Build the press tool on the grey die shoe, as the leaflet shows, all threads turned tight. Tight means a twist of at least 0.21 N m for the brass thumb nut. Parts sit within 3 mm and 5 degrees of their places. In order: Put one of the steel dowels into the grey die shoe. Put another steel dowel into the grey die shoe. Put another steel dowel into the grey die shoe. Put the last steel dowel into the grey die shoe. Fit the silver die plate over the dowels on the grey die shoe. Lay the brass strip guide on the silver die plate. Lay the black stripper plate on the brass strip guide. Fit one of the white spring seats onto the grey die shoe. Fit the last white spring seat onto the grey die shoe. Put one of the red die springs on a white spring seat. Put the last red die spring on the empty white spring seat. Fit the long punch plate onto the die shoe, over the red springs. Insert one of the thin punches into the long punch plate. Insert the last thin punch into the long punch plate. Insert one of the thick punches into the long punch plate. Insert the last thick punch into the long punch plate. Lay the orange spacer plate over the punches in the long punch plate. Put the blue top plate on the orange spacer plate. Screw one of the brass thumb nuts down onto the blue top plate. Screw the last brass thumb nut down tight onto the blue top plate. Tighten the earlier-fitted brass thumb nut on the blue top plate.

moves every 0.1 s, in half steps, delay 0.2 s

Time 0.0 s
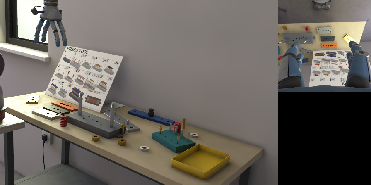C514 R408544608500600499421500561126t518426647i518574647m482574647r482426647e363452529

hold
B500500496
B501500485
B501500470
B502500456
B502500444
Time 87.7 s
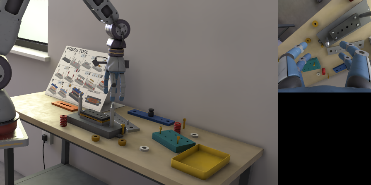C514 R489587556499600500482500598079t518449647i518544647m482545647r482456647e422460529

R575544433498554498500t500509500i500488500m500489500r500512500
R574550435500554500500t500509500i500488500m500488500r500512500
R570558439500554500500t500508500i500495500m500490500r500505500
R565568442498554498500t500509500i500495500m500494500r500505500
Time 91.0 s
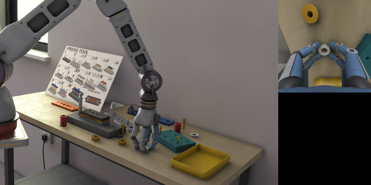C514 R516625532500600500561501579019t518483646i518518646m482517646r482483646e461484523

Rt500504500i500496500m500496500r500505500
Rt500504500i500499500m500496500r500505500
Rt500501500m500499500r500501500
R500504500t500502499i500496498m500496498r500504498
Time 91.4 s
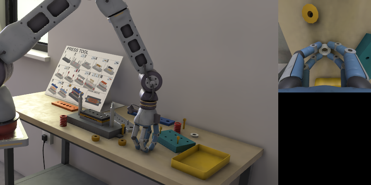C514 R516625532500600500561501579012t518487647i518515646m482514647r482487647e461484523

Ri500495498
R500502500
R500494500i500497499m500497499
R498484502
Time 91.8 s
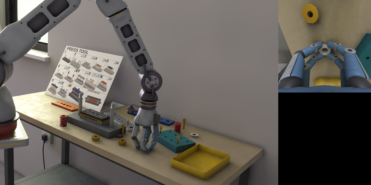C514 R516625532500600500561501579011t518487646i518514646m482513646r482488646e461484523

R490466508
R482448519
R467434534
R452428545
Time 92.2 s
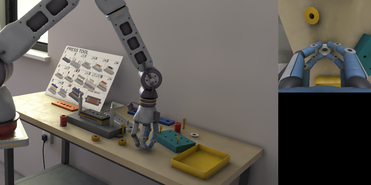C514 R514618534500600500561500579010t519487646i518514646m482513646r482488646e456480524

R444428554
R442432556
R440436557
R437438559
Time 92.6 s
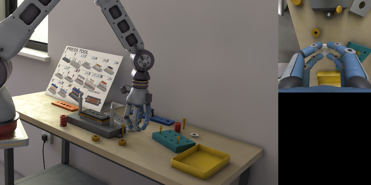C514 R503603544500600499561500579010t519487646i518514646m482513646r482488646e441469527

R437440561
R436446563
R439458559
R447474551
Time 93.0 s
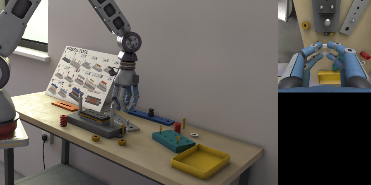C514 R492592555500600499561500579010t519487646i518514646m482513646r482488646e426462530

R465498532
R485516515
R497516505
hold
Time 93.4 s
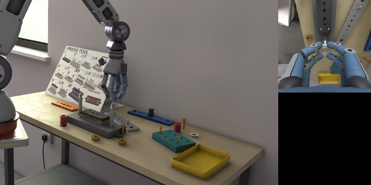C514 R482589564500600499561501579010t519487646i518514646m482513646r482488646e421460532

hold
hold
hold
R502506500
R502510500
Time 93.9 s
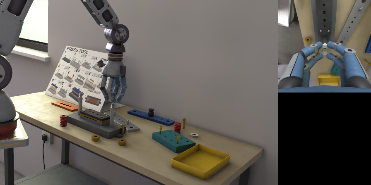C514 R482590565500600499561501579010t519487646i518514646m482513646r482488646e422460532

R502512498
R500510498
R500512500
R500516502
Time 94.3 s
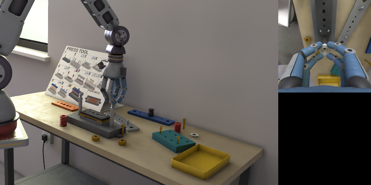C514 R483592565500600499561501579010t519487646i518514646m482513646r482488646e423461533

R500528500
R500538500
R500546500
R500550500
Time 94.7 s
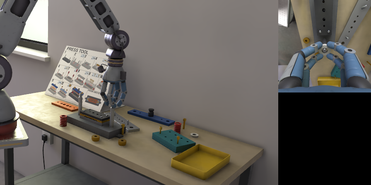C514 R483597565500600499561501579010t519487646i518514646m482513646r482488646e427463535

R500550500
R500548500
R500550500
R500548500
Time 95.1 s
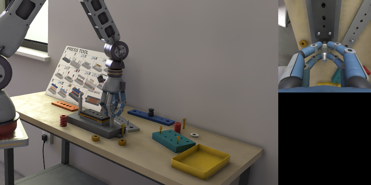C514 R482609565500600499561501579010t519487646i518514646m482513646r482488646e434467538

R500540500
R500530500
R500516500
R500506500
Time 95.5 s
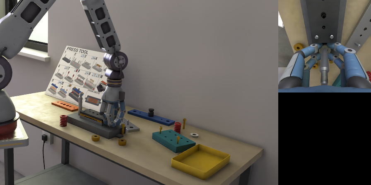C514 R482616565500600499561501579011t519487646i518514646m482513646r482488646e439472541

hold
hold
Ri500499500m500499500r500501500
R502498500t500500501i500499500m500499500r500501500
Rt500499500i500501500m500501500r500499500
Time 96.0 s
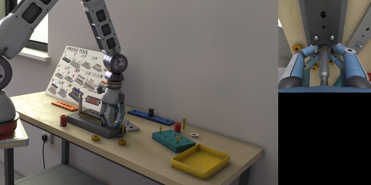C514 R482617565500600499561501579011t519487646i518514646m482513646r482488646e440472542

Rt500499500
R500500500t500499500i500502500m500502500r500499500
R500496500t500499500i500502500m500502500r500499500
R500482500t500496500i500504500m500504500r500496500
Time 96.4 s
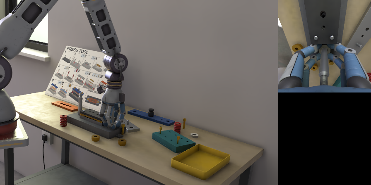C514 R483617565500600499561501579013t519486647i518515646m482514646r482486646e440472542

R500466500t500496499i500503500
R498456500i500501500
R498450500m500502500r500498500
R500446500t500499500i500500501
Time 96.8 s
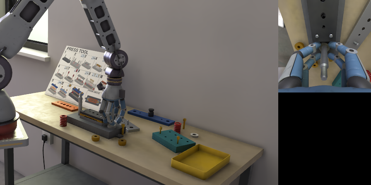C514 R482610565500600499561501579021t519482646i518518646m482517646r482483646e436469539

R500446500i500501500r500499500
R500446500i500501500r500499500
R500448500
R500460500
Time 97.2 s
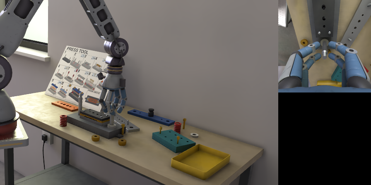C514 R483599565500600499561500579021t519481646i518519646m482518646r482482646e428464535

R500472500
R500486500
hold
hold
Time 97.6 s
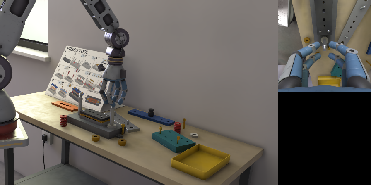C514 R483593565500600499561501579022t519481646i518519646m482518646r482481647e424461533

R514486501t500497500i500503500m500503500r500497500
R532472504t500494500i500506500m500507500r500494500
R562474508t500493500i500507500m500508500r500493500
R587488511
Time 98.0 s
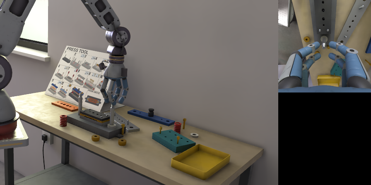C514 R487589565500600499561501579029t519477646i518522646m482522646r482478647e424462533

R604500513r500497500
R605508513
R605516513
R604520513
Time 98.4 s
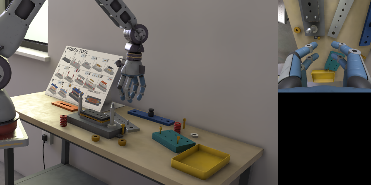C514 R508590568499600499561501579036t519474646i518526646m482527646r482474647e437468536

R603522515
R603526515
R603530515
R602532512
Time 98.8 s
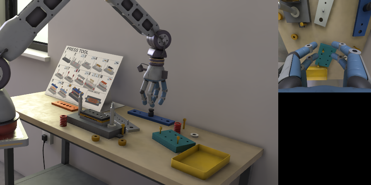C514 R530595571499600499561501579037t519474646i518526646m482527646r482474647e453481540

R600536512
R599538514
R597544513
R594548511
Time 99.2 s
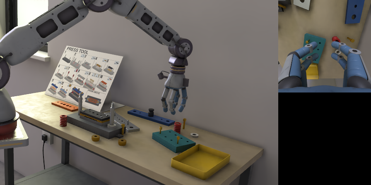C514 R551603573499600499561501579037t519474646i518526646m482527646r482474647e468499543

R584554511
R571558510
R545552507
R522540502
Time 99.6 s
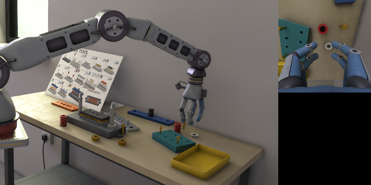C514 R566613575499600499561501579037t519474646i518526646m482527646r482474647e480524545

R506520501
hold
hold
hold
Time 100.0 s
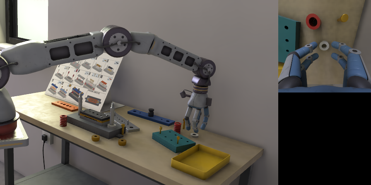C514 R569618575499600499561501579037t519474646i518526646m482527646r482474647e482531545

hold
R500510500t500502500i500497500m500497500r500503500
R498522500i500496499m500496499r500505499
R498532500t500512497i500482495m500482495r500518494
R500530500t500501500i500499500m500499500r500502500
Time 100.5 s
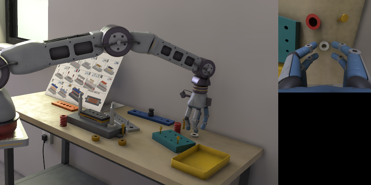C514 R568621575500600499561501579033t519475646i518524646m482525646r482476646e483531546

R500524500t500503499i500496499m500496499r500505499
R500512500t500496502i500507503m500506503r500492503
R500506500
hold
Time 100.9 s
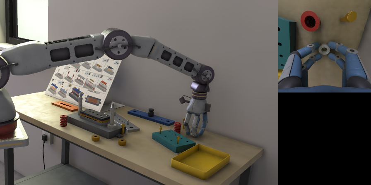C514 R568625575500600499561501579023t519479645i518518645m482519645r482483645e483534546

hold
Rm500501500
Rt500502500i500499500m500499500r500501500
R500504500t500505500i500496500m500495500r500505500
R500506500
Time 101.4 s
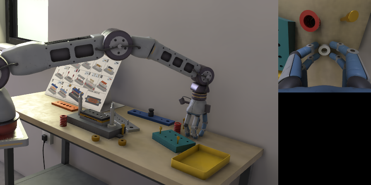C514 R568626575500600500561501579028t519477647i518521646m482522646r482478646e483534546

Rt500505500i500496500m500495500r500505500
Rt500505500i500496500m500495500r500505500
Rt500505500i500496500m500495500r500505500
Rt500505500i500496500m500495500r500505500
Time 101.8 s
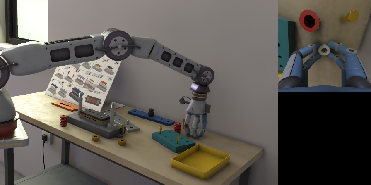C514 R568626575500600500561501579017t519484647i518516646m482515646r482484646e483534546

Rt500505500i500496500m500495500r500505500
Rt499500500i500496500m500501500r500505500
Rt500499500i500498500m500501500r500499500
R500506500t500503498i500496498m500495498r500504498
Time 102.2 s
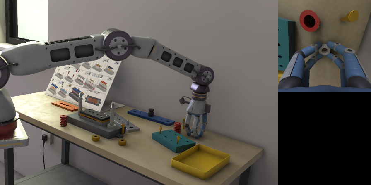C514 R568625575500600499561501579011t519487647i518514647m482513647r482487647e483534546

Rm500493498
R500504500t500504499i500497499m500494498
R500496500
R498486500
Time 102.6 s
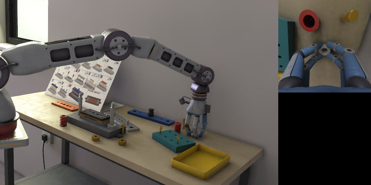C514 R569626575500600499561501579010t519487646i518513646m482513646r482487646e483534546

R490460500
R477436503
R454422507
R431426510
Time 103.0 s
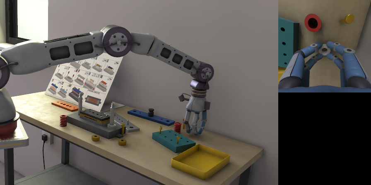C514 R566618576500600500561500579010t519487647i518513646m482513646r482487646e481526545

R412434513
R403444513
R399452514
R397458514
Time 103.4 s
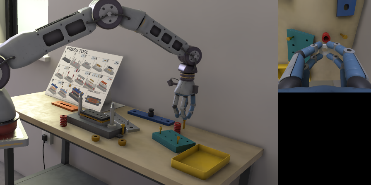C514 R549604578500600500561500579010t519487647i518513646m482513646r482487646e469502546

R395464516
R395468516
R395472516
R393474515
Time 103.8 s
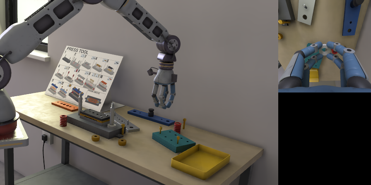C514 R528596582500600500561500579010t519487647i518513646m482513646r482487646e454484545

R393474515
R393478515
R393480515
R391482515
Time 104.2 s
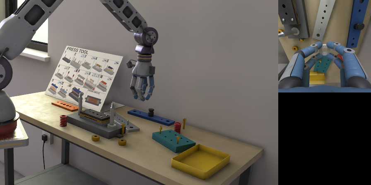C514 R505591585500600499561500579010t519487647i518513646m482513646r482487646e438472544

R391484517
R391486517
R391488517
R391492515
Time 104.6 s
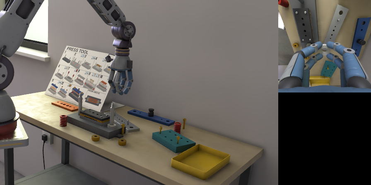C514 R482587588500600499561500579010t519487647i518513646m482513646r482487646e423464542

R391494515
R391498515
R397504516
R409510514
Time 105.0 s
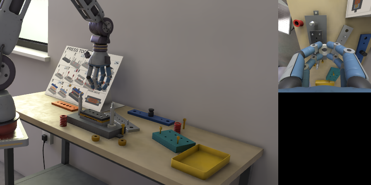C514 R459586592501600499561500579010t519487647i518513646m482513646r482487646e410459540

R439518508502500502500
R471522504
R491516502i500496498m500496499
hold
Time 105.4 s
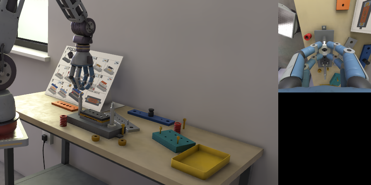C514 R445589594500600499561500579010t519487647i518513646m482513646r482487646e406458540

hold
hold
hold
R500506500
R502512500
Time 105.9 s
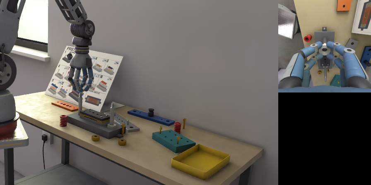C514 R445589594500600500561500579010t519487647i518513646m482513647r482487646e406458540

R502514500
R500512500
R500512500
R500514500
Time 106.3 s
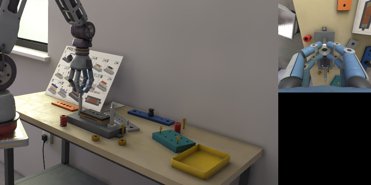C514 R445592594500600500561501579010t519487647i518513646m482513647r482487646e407459542

R500526500
R500538500
R500546502
R500548500
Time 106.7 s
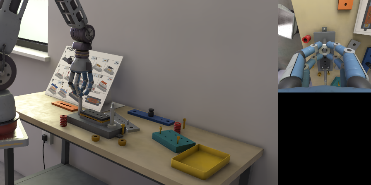C514 R445597594500600500561501579010t519487647i518513646m482513647r482487646e410460545

R500550500
R500550500
R500550500
R500548500
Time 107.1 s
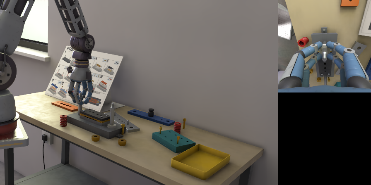C514 R445608594500600500561501579010t519487647i518513646m482513647r482487646e415464552

R502540500
R500530500
R500516500
hold
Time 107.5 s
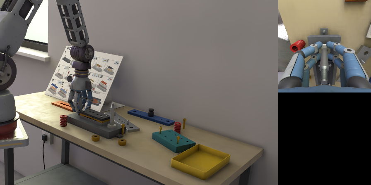C514 R445617594500600500561501579010t519487647i518513646m482513647r482487646e419469558

hold
Ri500498499m500497499r500503499
R500500500t500501500i500499500m500499500r500501500
Rt500499500i500501500m500501500r500499500
hold
Rt500499500i500501500m500501500r500499500
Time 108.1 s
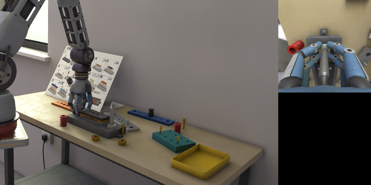C514 R445617594500600500561500579011t519487647i518513646m482513647r482487647e420469559

R500496500t500498500i500501500m500501500r500499500
R500482500t500496500i500503500m500504500r500496500
R500466500t500495500i500504500m500505500r500495500
R500454500r500496500
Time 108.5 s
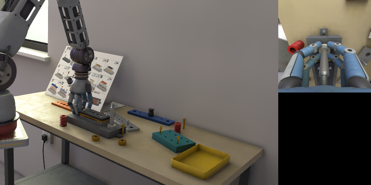C514 R445614594500600500561501579016t519483647i518515646m482516647r482484646e419468558

R500450500r500498500
R500446500
R500446500i500501500
R500446500
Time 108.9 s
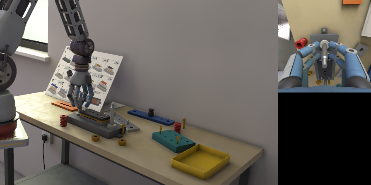C514 R445605594500600500561500579021t519481647i518518646m482519647r482481647e413463550

R500450500
R500460500
R500472500
R500486500
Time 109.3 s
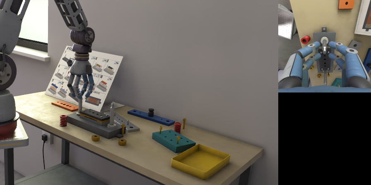C514 R445595594500600500561500579022t519481647i518519646m482519647r482481647e408459544

hold
hold
R493486493t499499500i500502500m500502500r500498500
R484474480t499496500i500505500m500505500r500495500
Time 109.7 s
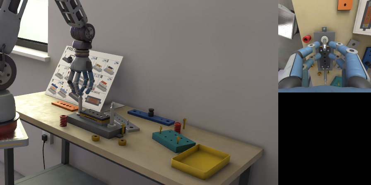C514 R445593594500600500561500579022t519481647i518519646m482519647r482481647e408459542

R467484461
R454510446t500497500m500503500
R450538443
R455560448
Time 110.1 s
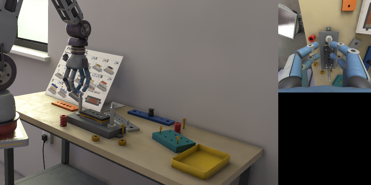C514 R439591586500600500561500579030t518477647i518523646m482523647r482477647e402456536

R467578461
R477584473
R488572487
R495552495
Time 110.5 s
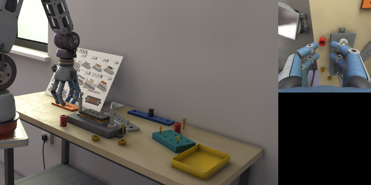C514 R431606578500600500561501579031t518476647i518524646m482523647r482476647e406458542

R498528500
hold
hold
hold
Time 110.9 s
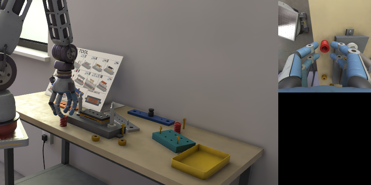C514 R430613577500600500561500579031t518476647i518524646m482523647r482476647e410461548

hold
R502508500t500504500i500497500m500496500r500503500
R502518500t500505500i500496500m500495500r500505500
R502524500t500505500i500496500m500495500
R500524500t500505500i500496500m500495500r500505500
R500520500t500505500i500496500m500495500r500505500
